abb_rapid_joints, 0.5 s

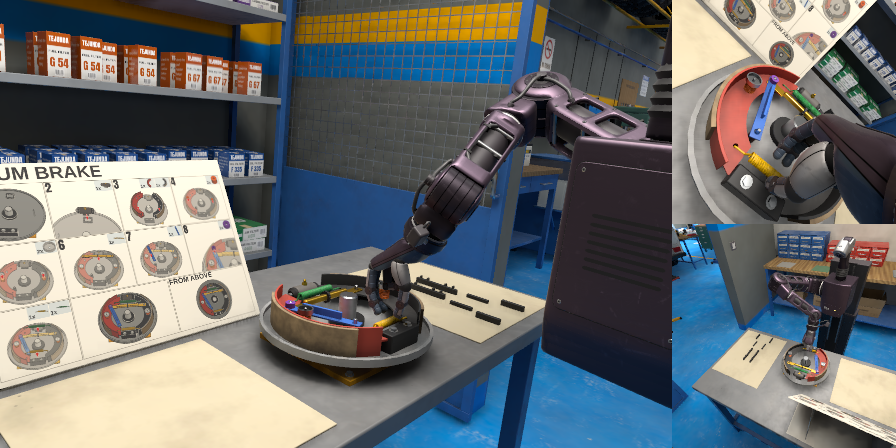R joints 115 20 -123 132 59 -64 111, 394 3 86, -12 -2 -99, 98 18 -12, 19, tips 13 24 105, 20 55 105, 5 55 105, -8 34 55, -18 33 50. Torso joints 635. Base. Camera -137 550 378, 76 -61 -22, -61 -79 8
MoveAbsJ [114.7,19.9,-122.7,131.6,59.1,-63.7,110.6], vmax, fine, tool0;
g_MoveTo 18.9;
Set_thumb [12.6,23.6,104.7];
Set_index [20.0,55.1,105.4];
Set_middle [5.0,54.9,105.1];
Set_ring [-8.2,33.7,55.1];
Set_little [-18.1,32.7,49.9];
Set_torso [635.0];
Set_base [0.0,0.0,0.0];

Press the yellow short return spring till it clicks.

MoveAbsJ [112.4,19.5,-123.6,131.3,56.4,-64.1,111.8], vmax, fine, tool0;
g_MoveTo 18.8;
Set_thumb [12.7,23.6,104.7];
Set_index [20.3,55.2,105.6];
Set_middle [5.1,54.9,105.9];
Set_ring [-8.2,33.8,55.2];
Set_little [-18.0,32.7,49.9];
